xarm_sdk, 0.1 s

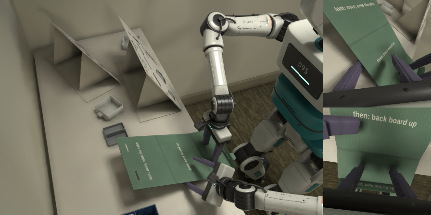R 448 5 15, 5 0 -100, 2 -100 0, 70. L 562 88 52, 26 -78 -56, -63 -58 52, 81. Camera 851 598 1033, -22 -63 -74, -94 33 0
right.set_servo_cartesian([447.9, 5.1, 14.8, -180.0, -2.7, 1.4])
right.set_gripper_position(464)
left.set_servo_cartesian([562.0, 87.7, 52.2, 137.5, -40.1, -16.5])
left.set_gripper_position(536)

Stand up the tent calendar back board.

right.set_servo_cartesian([453.2, 4.4, 6.8, -180.0, -1.1, 1.3])
left.set_servo_cartesian([564.0, 87.9, 57.1, 139.4, -43.2, -19.3])
left.set_gripper_position(495)
